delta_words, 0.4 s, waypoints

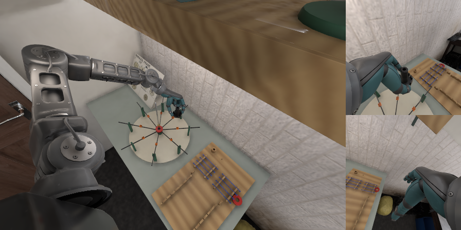R 205 340 -41, 0 100 0, 92 0 40, 96, tips 15 -12 123, 21 106 124, 4 106 125, -13 107 122. L 24 559 469, 16 87 -47, -95 1 -31, 27, tips 15 -17 124, 14 -73 125, 6 -45 63, -10 -44 56. Base. Camera 1641, 0 78 63, 100 0 0

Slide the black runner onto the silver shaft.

R right 0 L left 86 up 46 away 41 tipleft 1 close 15t500490499i502511498m500500501r500500500
